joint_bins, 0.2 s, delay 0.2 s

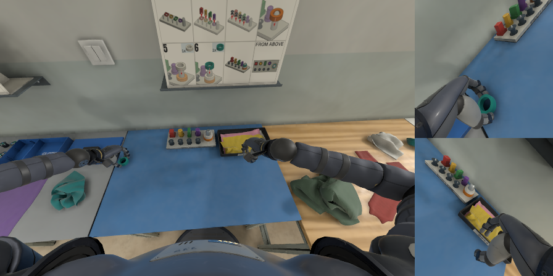R joints 48 60 -74 126 31 -62 57, 453 -189 108, 0 0 -100, 96 28 0, 39, tips 15 20 125, 24 74 126, 6 74 126, -10 40 66, -21 39 59. L joints 69 77 -110 93 65 -13 21, 478 440 17, 0 0 -100, -97 25 0, 39, tips 15 -18 125, 24 -71 126, 6 -72 125, -9 -41 58, -21 -41 52. Torso joints 754. Base. Head 0 52. Camera 125 0 659, 62 0 -79, 0 -100 0

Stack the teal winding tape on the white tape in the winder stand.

128 128 128 127 128 128 128 105 128 128 128 128 128 128 128 128 128 128 128 128 128 128 128 132 127 139 144 108 107 152 63 128 128 128 128 128 128 128 128 128 128 128 128 128 128 128 128 128 128 128 128 128
